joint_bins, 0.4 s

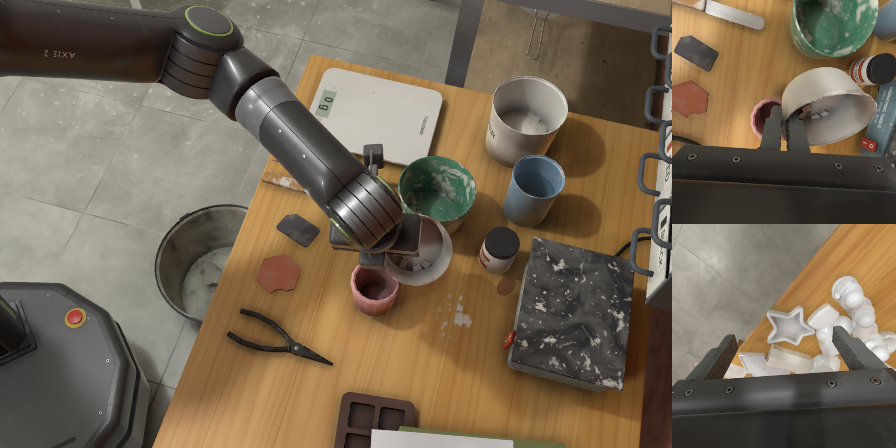R joints 67 -22 34 -2 -97 33, 608 110 200, 0 0 -100, 0 100 0, 110. L joints 4 62 76 44 -92 -49, 366 680 134, -16 27 -95, 61 78 12, 6. Torso joints 785. Camera 744 390 1038, -43 24 -87, 48 88 1

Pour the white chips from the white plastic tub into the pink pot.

128 128 128 128 128 128 255 115 116 156 79 102 105 1 128
